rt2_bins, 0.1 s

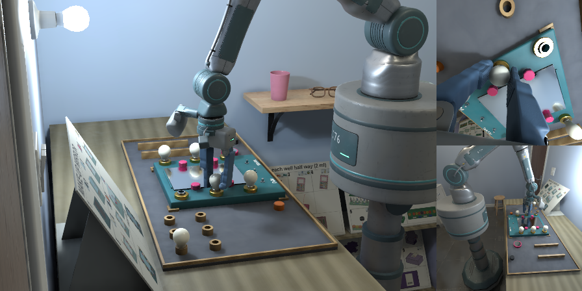R 552 44 62, 0 0 -100, 69 -73 0, 32. Base. Camera 949 1399 663, -28 -90 -34, -96 29 1

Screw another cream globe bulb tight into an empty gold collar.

0 128 128 128 128 128 128 126 128 128 128
